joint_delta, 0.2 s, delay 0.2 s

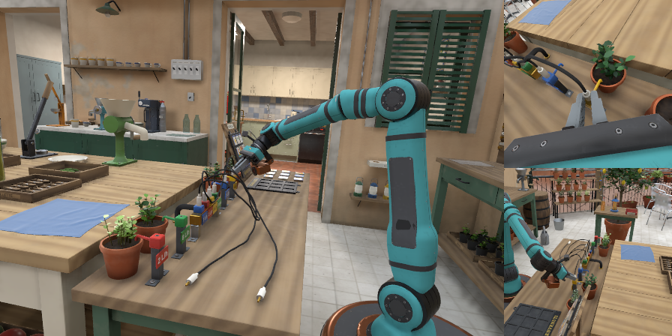R joints 51 6 105 52 68 82, 609 -416 120, 66 35 -66, 45 -89 -2, 12. Camera 581 792 382, -3 -98 -20, -100 2 6

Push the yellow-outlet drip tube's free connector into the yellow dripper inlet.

R495504498479498515488
